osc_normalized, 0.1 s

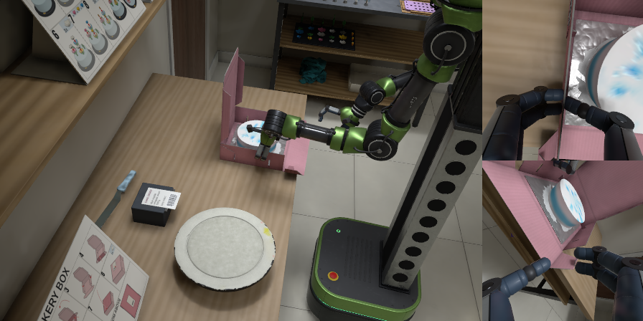R 345 -109 89, 88 10 -46, 46 -36 81, 31, tips 0 -25 129, 12 23 131, -12 24 131. L 543 108 59, 20 1 -98, 4 -100 0, 0, tips 0 8 128, 12 -6 129, -12 -6 130. Base. Camera 360 1401 1221, 14 -72 -68, -97 -24 5

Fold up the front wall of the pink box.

[-0.011, 0.043, -0.047, -0.045, -0.065, 0.075, 0.50, 0.000, 0.000, 0.000, 0.000, 0.000, 0.000, 0.000, 0.000, 0.000, 0.000, 0.000, 0.000, 0.000, 0.000, 0.000, 0.99, 0.000, 0.000, 0.000, 0.000, 0.000, 0.000, 0.000, 0.000, 0.000, 0.000, 0.000, 0.000]
